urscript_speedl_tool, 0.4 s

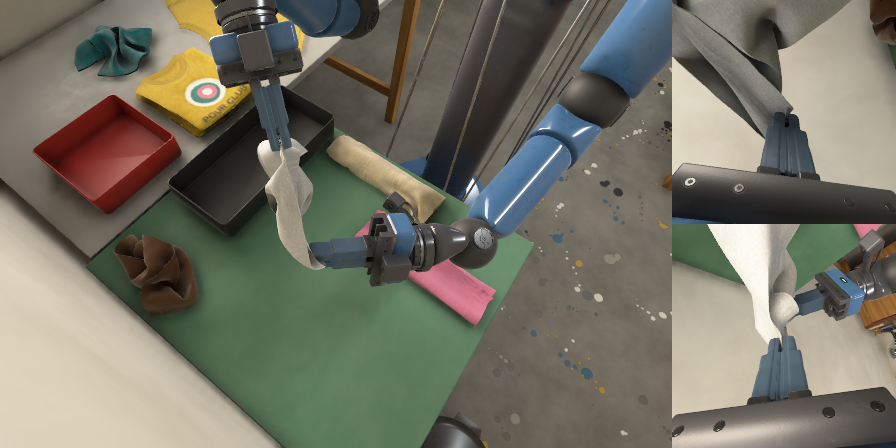R -65 371 313, 23 67 -71, 97 -6 25, 3. L -18 477 205, -98 -14 -15, -8 92 -38, 2. Base. Camera 1503, 1 88 47, 100 -1 0

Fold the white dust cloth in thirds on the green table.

speedl(in_tool([0.000, 0.000, 0.000, 0.00, 0.00, 0.00]), a=5) # right
rq_move(239) # right
speedl(in_tool([-0.009, 0.020, -0.005, 0.00, 0.00, 0.00]), a=5) # left
rq_move(247) # left
set_base([0.000, 0.000, 0.000])
